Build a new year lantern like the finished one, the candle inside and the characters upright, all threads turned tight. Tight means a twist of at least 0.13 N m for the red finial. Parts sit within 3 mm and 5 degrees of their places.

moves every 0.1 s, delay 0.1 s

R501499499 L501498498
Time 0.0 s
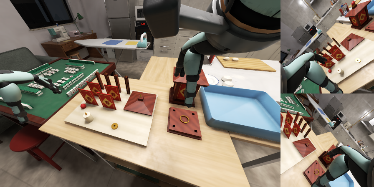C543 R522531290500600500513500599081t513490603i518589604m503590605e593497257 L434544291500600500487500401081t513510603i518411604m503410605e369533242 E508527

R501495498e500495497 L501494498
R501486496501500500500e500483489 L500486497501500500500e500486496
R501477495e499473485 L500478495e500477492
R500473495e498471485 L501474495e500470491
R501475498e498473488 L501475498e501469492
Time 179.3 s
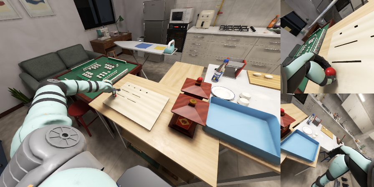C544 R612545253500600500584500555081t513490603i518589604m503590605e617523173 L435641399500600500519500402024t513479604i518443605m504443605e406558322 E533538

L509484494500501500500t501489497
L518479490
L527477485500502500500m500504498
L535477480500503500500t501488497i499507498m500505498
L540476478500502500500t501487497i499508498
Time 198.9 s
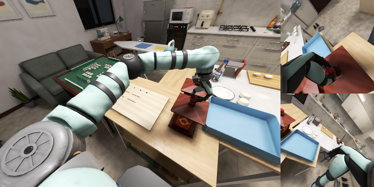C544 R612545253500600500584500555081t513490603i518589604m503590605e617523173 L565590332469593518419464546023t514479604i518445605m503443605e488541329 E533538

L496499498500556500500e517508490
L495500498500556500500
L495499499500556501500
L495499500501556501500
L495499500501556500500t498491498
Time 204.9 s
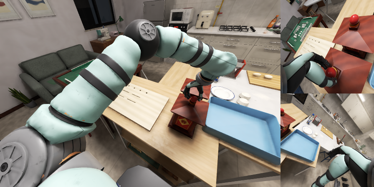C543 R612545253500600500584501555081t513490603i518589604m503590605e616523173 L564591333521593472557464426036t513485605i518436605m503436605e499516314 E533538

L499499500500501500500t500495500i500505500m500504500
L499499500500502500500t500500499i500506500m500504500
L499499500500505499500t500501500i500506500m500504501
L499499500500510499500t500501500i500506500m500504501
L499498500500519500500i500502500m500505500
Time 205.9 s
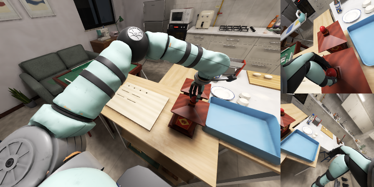C543 R612545253500600500583501555081t513490603i518589604m503590605e616523173 L565591333494593465485464408025t514483605i518446606m503446606e493520320 E533538

L501499497499556499500
L500499496499556500500m501504499
L500499496500555500500
L499499497500555500500t499488497i500508497
L498499496500556500500
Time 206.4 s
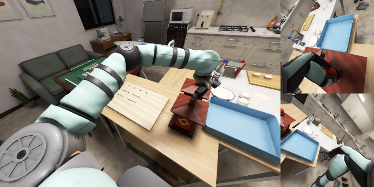C543 R612545253500600500584501555081t513490603i518589604m503590605e617523173 L566591332466593488412464468023t514482604i517447606m504445606e486531328 E533538

L497499496500556500500
L497499496499555500500
L496499497499556501500e514514493
L496499497500556500500
L495499497500556500500
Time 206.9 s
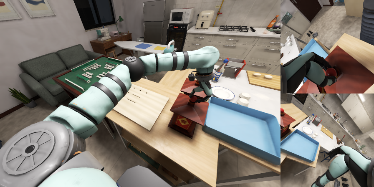C543 R612545253500600500584500555081t513490603i518589604m503590605e617523173 L565591332473593524430464562023t513482604i518447605m504445606e490543329 E533538

L494499498501556500500
L495499499501556500500
L495499500501556501500
L495499501501555501500
L495499502501555501500
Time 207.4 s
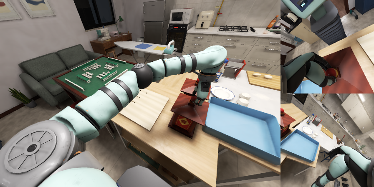C543 R612546253500600500584500555081t513490603i518589604m503590605e617523173 L565591332509594534521465591023t513482604i518447605m504445606e498548324 E533538

L496499502501556500500
L496499503501556500500
L497499503501556500500e502496499
L498499504501555500500e499491502
L499499504501555500500e496494503
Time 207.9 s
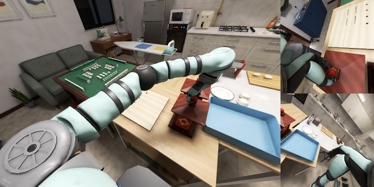C543 R612546253500600500584500555081t513490603i518589604m503590605e617523173 L564591333535593509590464525024t513482604i518447605m504445606e500548322 E533538

L500499503501556500500e493505505
L500499502501554500500
L500499502501544500500
L500499502500532500500
L499499500500518500500
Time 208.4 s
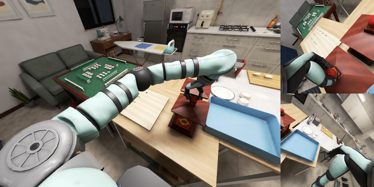C544 R612545253500600500583500555081t513490603i518589604m503590605e617523173 L564591333527594478573465442024t513482604i518447605m504445606e497551324 E533538

L499498499
hold
hold
Lt501490499i500505499
L498499499500498499500t500497500i500502500m500501500
L498499499500491499500t500501500i500499500m500499500
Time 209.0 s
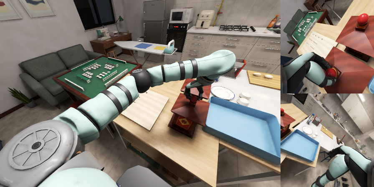C544 R612545253500600500584501555081t513490603i518589604m503590605e616523173 L564591333525594475567465434024t512482604i518447605m504445606e496554324 E533538

L497498498500481500500t500501500i500499500m500498500
L497498497500466500500t500502500i500498500m500497500
L497498496500453500500t501502500i500497500m500497500
L497497496500448500500t501505500i500492500m500493500
L498497496500447500500i499489500m500493500
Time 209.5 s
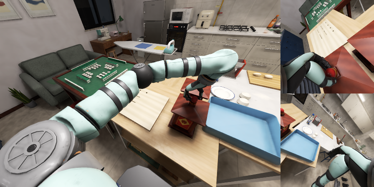C544 R612545253500600500584501555081t513490603i518589604m503590605e616523173 L564591333534594490590465475029t512485605i518445606m504442606e498546323 E533538

L498498496500447500500t500501500i499491499m500494499
L499498496500447500500t500499500i500496500
L500499497500447499500
L500499497500447499500
L500498497500447500500i500501500m500501500e496503503
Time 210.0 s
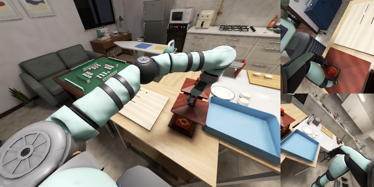C544 R612545253500600500584500555081t513490603i518589604m503590605e616523173 L564590332526593525568464564040t513487605i518435605m504435605e500540321 E533538

L501498498500447500500e494508505
L501499499500447500500
L502499499500447500500
L502498500500447499500
L501499500500447499500
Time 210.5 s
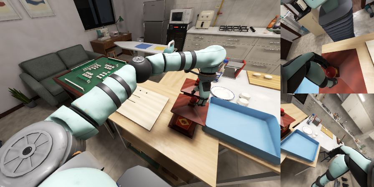C543 R612546253500600500584501555081t513490603i518589604m503590605e616523173 L565591332492593535480464591038t513486605i518435605m504436605e496541325 E533538

L501498501500447500500
L501498502499447499500
L501498503500447499500
L500499503500447500500e494478498
L499498503500447500500
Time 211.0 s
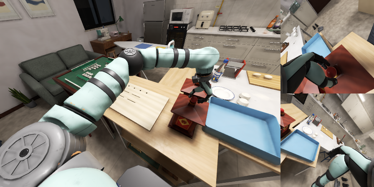C543 R612545253500600500584501555081t513490603i518589604m503590605e617523173 L566591332466593512412464530038t513486605i518435605m504436605e489534328 E533538

L498498503500447499500
L498498502500447499500
L497498502500447500500
L497498503500447500500e514478482
L496498502500447500500
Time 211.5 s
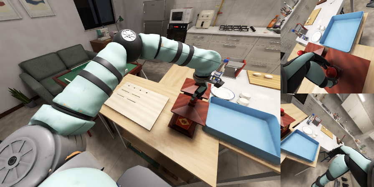C544 R612545253500600500584500555081t513490603i518589604m503590605e617523173 L566590333472593477429464440038t513486605i518435605m504436605e489521323 E533538

L496498501501446500500
L495499501501446500500e515494485
L495498501501447500500e512504493
L495499500500448500500e512508495
L495499499500457500500e512505493
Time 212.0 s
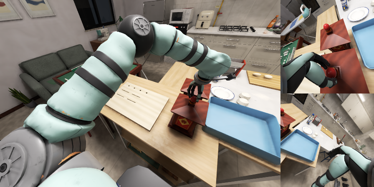C543 R612545253500600500584501555081t513490603i518589604m503590605e616523173 L565591334505593465515464408038t513486605i518435605m504436605e496514315 E533538

L496498499501468500500e510504494
L498498498501482500500e506504497
hold
hold
L498499500
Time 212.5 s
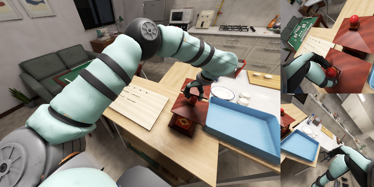C543 R612545253500600500584500555081t513490603i518589604m503590605e616523173 L565590333522594472558465426038t513486605i518435605m504436605e499515313 E533538

Lt500497500i500503500m500502500
Lt500495500i500505500m500505500
L499500499500501500500t500495500i500505500
Lt500495500i500506500m500505500
L499499499500502499500t500496500i500506500m500505500
L499499500500505499500t500501500i500506500m500505500
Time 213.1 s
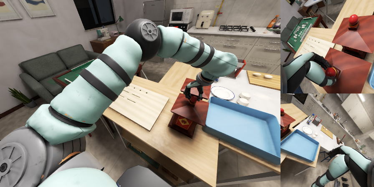C543 R612545253500600500584501555081t513490603i518589604m503590605e616523173 L565591333521594472557465426029t513482605i518441606m504441605e500516313 E533538

L498499500500509500500t500498500i500502500m499500500
L499499500500519500500t500493499i500503499m500500499
L501498500500531500500t500488497i500504498m500500499
L502499500500543500500t500487497i499505498m500502499
L501499500500551500500i499506498m500505499
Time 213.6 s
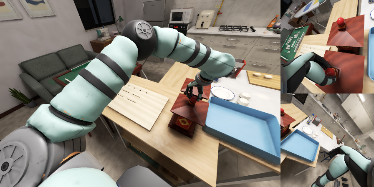C543 R612545253500600500584501555081t513490603i518589604m503590605e616523173 L565591333512594467531465412024t514480605i518445605m503442605e497517316 E533538

L501499500499555500500t499490498
L501499499499556500500i500506499e486518517
L501499498500555499500
L501499497500555499500t498490498
L500500496499556500500
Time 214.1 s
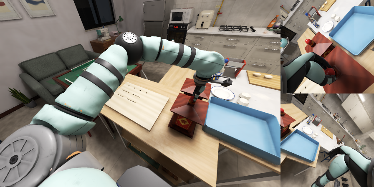C543 R612545253500600500583501555081t513490603i518589604m503590605e617523173 L566591333477593473441464428022t514479604i518446605m503443605e488525325 E533538

L500500496499556500500
L499500497500555500500
L497499497500555500500
L497500496499556500500
L496500496499556500500e513516495
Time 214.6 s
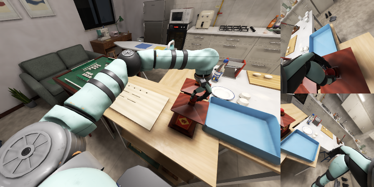C543 R612545253500600500584500555081t513490603i518589604m503590605e617523173 L566591332465593508408464517022t514479605i518446605m503443605e487539329 E533538

L496500496499556500500
L496500497499556500500
L495500498500556501500
L495500498500556501500
L495500499500556501500
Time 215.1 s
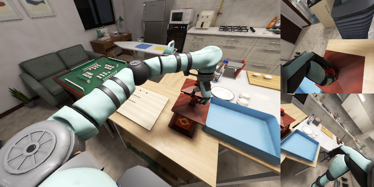C543 R612546253500600500584500555081t513490603i518589604m503590605e617523173 L565591332490593534471464589022t513479605i518446605m503443605e495546326 E533538

L495500500500556500500
L495500501500556500500
L496500502500556501500
L496499502501556501500
L497499502501556500500e501498500
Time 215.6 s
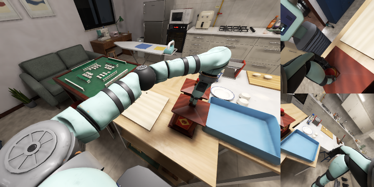C543 R612546253500600500584500555081t513490603i518589604m503590605e617523173 L564591333525593525564464568022t513479605i518446605m503443605e500549322 E533538

L498499503501555500500e498493502
L499499503500556500500e496495503
L499499503500556500500t498489497i500504499
L500499502500554500500
L500499501500544500500
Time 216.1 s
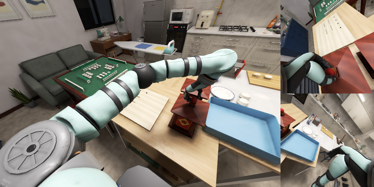C543 R612545253500600500583501555081t513490603i518589604m503590605e616523173 L564591333535593490590464476022t513479605i518446605m503443605e498548323 E533538

L500500501501533500500
L499500500501518500500
hold
hold
hold
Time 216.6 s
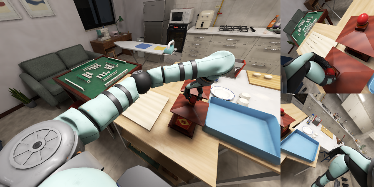C543 R612545253500600500584500555081t513490603i518589604m503590605e616523173 L565591334525594475567465434022t513479604i518446605m503443605e496555324 E533538

Lt499495499i500502499m500502499
L498499499500498500500t500499500i500500501m500501500
L498499499500490500500t500501500i500499500m500499500
L498499498500481499500t500501500i500498500m500498500
L497499497500467499500t500502500i500497500m500497500
L497499496500454500500t500502500i500496500m500496500
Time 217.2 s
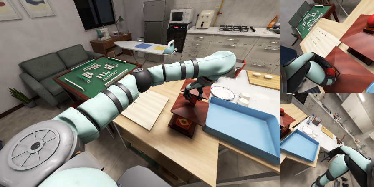C543 R612545253500600500584501555081t513490603i518589604m503590605e616523173 L565591333530593481579464450026t513481605i518445605m503441605e497553324 E533538

L497498496500449500500t500506500i500490500m500493500
L497498496500449500500t500504500m500492501
L498498496500449500500i500494500m501492501
L499498497500449500500m501499500
L499498497500449500500m500502500
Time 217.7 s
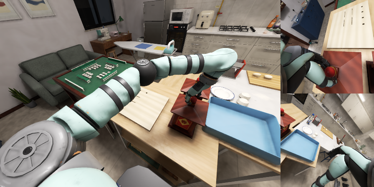C543 R612545253500600500584501555081t513490603i518589604m503590605e616523173 L564591333532593515586464538040t513486605i518435605m503432606e500543322 E533538

L500498497499449500500
L501498498497449501500t499500500e500507500
L501498498495449502500e499516502
L501499499493448501500e494517507
L501499500493448500500
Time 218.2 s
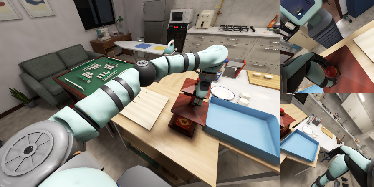C543 R612545253500600500583500555081t513490603i518589604m503590605e616523173 L565591332505595530515470594039t513486605i518435605m503435605e500544322 E533538

L500498501493449498500
L500497501493450497500
L499498501494449496500
L499498501495449494500
L498499501496449493500
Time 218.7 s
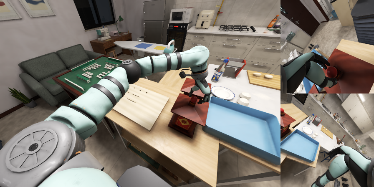C544 R612545253500600500583501555081t513490603i518589604m503590605e616523172 L565591332487598512427482566039t512486605i518435605m503435605e486547330 E533538

L498499501497449493500
L498498500498449492500
L498498499500450492500
L498498499501458493500
L499498500501469495500
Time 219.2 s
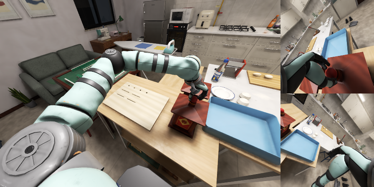C544 R612545253500600500584501555081t513490603i518589604m503590605e617523172 L565591332496600500403497478039t512486605i518435605m503435605e471538335 E533538

L499498500500483497500
L499499500500494499500
hold
hold
L497498499t500497500i499503500m500503500
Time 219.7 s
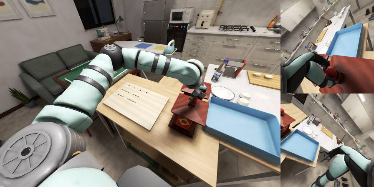C544 R612545253500600500584501555081t513490603i518589604m503590605e617523173 L566591332500600500410500457039t512486605i518435605m503435605e472533334 E533538

L496499499t500495500i499505500m500505500
L496499499500501500500i500505500m500505500
Lt500495500i500505500m500506500
L499499500500503500500t500496500i500505500m500506500
L499499500500505500500t500496500i500505500m500506500
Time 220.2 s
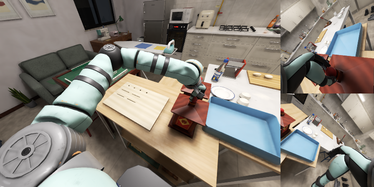C544 R612545253500600500584500555081t513490603i518589604m503590605e617523173 L565591332500600500409500458028t512481605i518441605m503441606e471533335 E533538

L498499500500507500500t500501500i500501500m500506500
L498499500500510500500t500498499i500502499m500501499
L499499499500514499500t501483496i500510497m501504498
L499499499500517499500t502470489i499519494m501508496
L498498500500518500500i499518494
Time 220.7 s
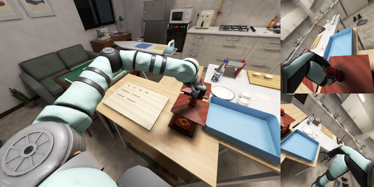C544 R612545253500600500583501555081t513490603i518589604m503590605e617523173 L565591332500600500403500477023t514480604i518443605m503445605e469536336 E533538

L498498500500518500500t501472489i499519493m500510496
L498499499500518500500
L498499499500518500500t501471489i499520493
L499499499500518500500t501468486i499523491m501511495
L499499499500517500500t501465484i499525490m502512495
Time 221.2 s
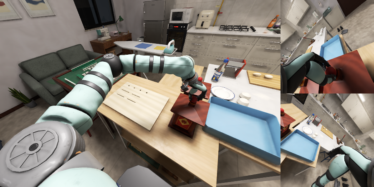C544 R612545253500600500584500555081t513490603i518589604m503590605e617523173 L565591332500600500401500512021t515478604i517443605m502446605e468542337 E533538

L499499499500513500500t500464483i500525489
L498499499500509500500
L498499499500507500500i495524490
L498499499500507500500
L498499499500507500500
